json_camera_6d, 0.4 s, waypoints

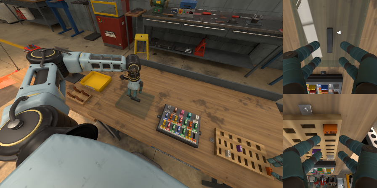R 573 322 399, -41 39 82, -41 72 -56, 34, tips 18 -25 131, 19 25 131, -19 25 131, -19 -25 131. L -36 0 599, 0 61 79, 42 -72 55, 38, tips 19 27 131, 19 -27 131, -19 -27 131, -19 27 131. Base. Camera 587, 0 -61 -79
{"right": {"position": [0.573, 0.322, 0.399], "rotation": [0.810, 0.570, 0.134, -0.415, 0.720, -0.556], "gripper": 0.034, "thumb": [0.018, -0.025, 0.131], "index": [0.019, 0.025, 0.131], "middle": [-0.019, 0.025, 0.131], "ring": [-0.019, -0.025, 0.131]}, "left": {"position": [-0.036, 0.000, 0.599], "rotation": [-0.909, -0.329, 0.257, 0.417, -0.722, 0.552], "gripper": 0.038, "thumb": [0.019, 0.027, 0.131], "index": [0.019, -0.027, 0.131], "middle": [-0.019, -0.027, 0.131], "ring": [-0.019, 0.027, 0.131]}, "base": [0.000, 0.000, 0.000]}

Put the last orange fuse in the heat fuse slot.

{"right": {"position": [0.571, 0.334, 0.416], "rotation": [0.811, 0.569, 0.132, -0.415, 0.720, -0.556], "gripper": 0.032, "thumb": [0.018, -0.023, 0.131], "index": [0.019, 0.023, 0.131], "middle": [-0.019, 0.022, 0.131], "ring": [-0.019, -0.022, 0.131]}, "left": {"position": [-0.036, 0.000, 0.599], "rotation": [-0.909, -0.329, 0.257, 0.417, -0.722, 0.552], "gripper": 0.038, "thumb": [0.019, 0.027, 0.130], "index": [0.019, -0.027, 0.131], "middle": [-0.019, -0.027, 0.131], "ring": [-0.019, 0.027, 0.131]}, "base": [0.000, 0.000, 0.000]}
